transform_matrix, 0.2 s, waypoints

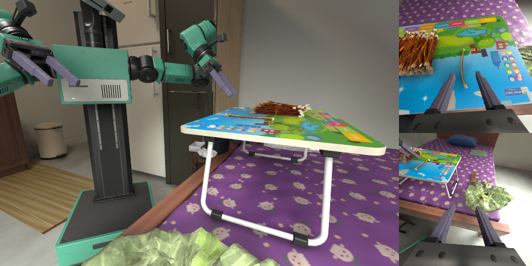R 458 -19 851, 50 65 -57, 79 -61 0, 50. L 410 432 821, 46 45 -77, 70 -72 0, 50. Camera 962 119 835, -91 33 -23, 34 94 0
right matrix: 0.351 0.790 0.503 0.458 0.453 -0.613 0.647 -0.019 0.820 0.000 -0.573 0.851; gripper: 0.050
left matrix: 0.552 0.696 0.459 0.410 0.532 -0.718 0.448 0.432 0.641 -0.003 -0.767 0.821; gripper: 0.050

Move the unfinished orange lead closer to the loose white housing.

right matrix: 0.351 0.790 0.503 0.459 0.453 -0.613 0.647 -0.019 0.820 0.000 -0.573 0.850
left matrix: 0.558 0.689 0.462 0.414 0.528 -0.724 0.443 0.437 0.641 -0.003 -0.768 0.816; gripper: 0.026
